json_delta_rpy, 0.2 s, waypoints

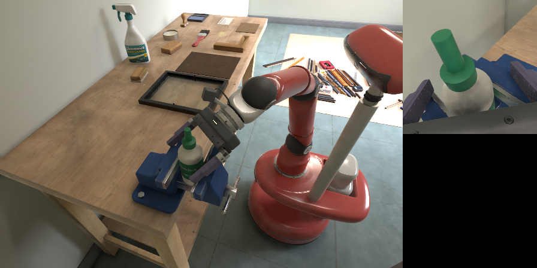R 364 547 1025, 57 69 -44, 77 -64 0, 110. Camera 191 828 1424, 29 -65 -71, -93 -36 -5

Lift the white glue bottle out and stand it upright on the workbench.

{"arm": {"position": {"x": -0.1, "y": -0.4, "z": 0.0}, "rotation": {"roll": 0.0, "pitch": 0.0, "yaw": 0.3}}}
